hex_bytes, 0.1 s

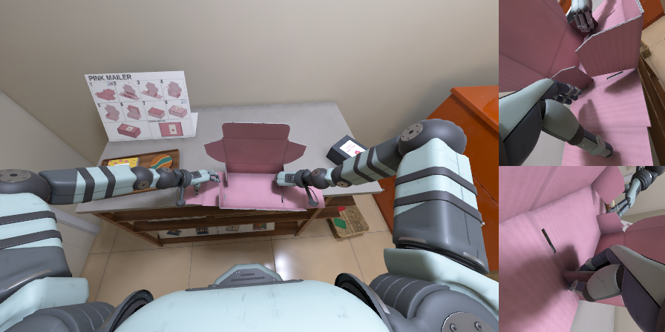R 137 682 378, -1 91 42, -99 -5 10, 0, tips 12 30 104, 17 39 103, 3 42 103, -10 43 101. L -169 668 353, 9 99 8, -83 12 -55, 81, tips 13 11 103, 18 -89 104, 3 -89 106, -11 -90 102. Base. Head -4 56. Camera 1498, 0 83 56, 100 0 0

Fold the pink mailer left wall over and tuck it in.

800800800800800800FFF8008008008008008008008008008008008007CA82B7F5800800800000800800800800800800800800800800800800800800800800800
